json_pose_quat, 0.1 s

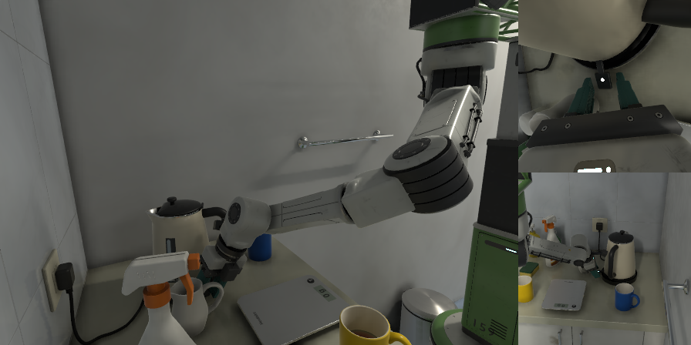R 919 -171 34, 41 -29 -87, -91 -26 -34, 40. Camera 1043 422 444, -41 -89 -21, -90 43 -4
{"arm": {"position": [0.919, -0.171, 0.034], "rotation": [0.016, -0.749, 0.610, -0.257], "gripper": 0.040}}

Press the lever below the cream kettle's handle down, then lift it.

{"arm": {"position": [0.919, -0.172, 0.033], "gripper": 0.028}}
